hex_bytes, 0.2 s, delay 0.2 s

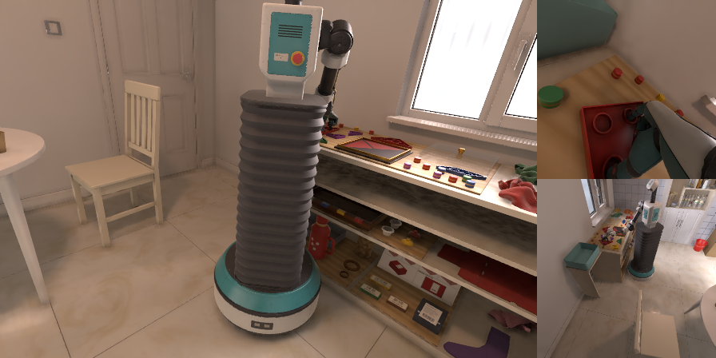R 399 388 1747, 1 100 1, 65 -2 76, 61, tips 15 -6 124, 15 98 125, 6 44 74, -10 40 66, -22 39 60. Base. Camera 1215, 3 40 92, 100 -7 0

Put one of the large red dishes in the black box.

8037FF803800800800737809822809800800800800800800800800800800800800800800800
